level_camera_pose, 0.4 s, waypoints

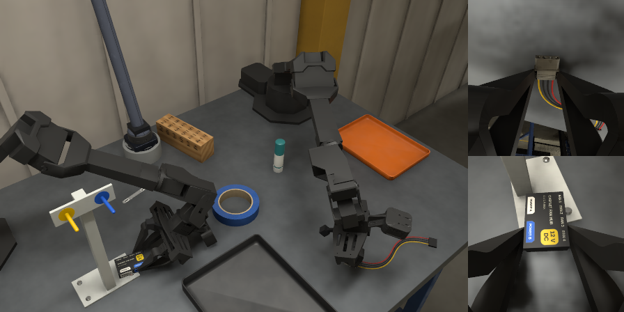R -198 761 542, -69 65 -32, -42 0 91, 40. L 253 762 543, 28 96 -7, 34 -3 94, 22. Camera 777, 0 66 75, 100 0 0
R451690385431565468458500591040 L563691386528596493534497594022

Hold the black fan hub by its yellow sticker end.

R451690386431565468458500591029 L563691387529596494533496594012
